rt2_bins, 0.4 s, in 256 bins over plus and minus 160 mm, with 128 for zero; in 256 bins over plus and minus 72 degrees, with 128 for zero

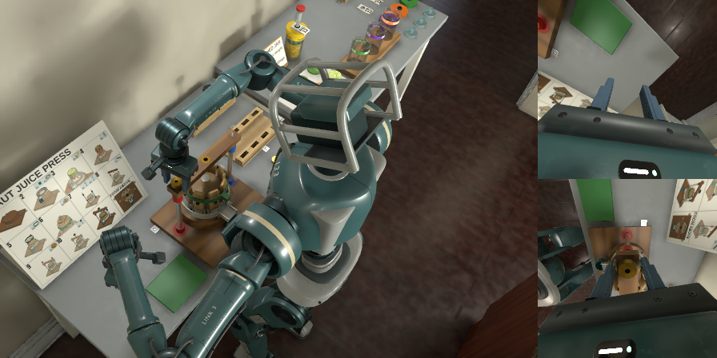R 362 154 289, 1 0 -100, 98 19 0, 46. L 291 410 215, 2 0 -100, -42 91 0, 46. Base. Camera -175 659 1395, 26 -50 -82, -80 -59 11

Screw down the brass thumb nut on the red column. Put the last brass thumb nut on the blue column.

0 128 127 137 128 128 128 148 133 111 139 127 128 165 138 128 128 128
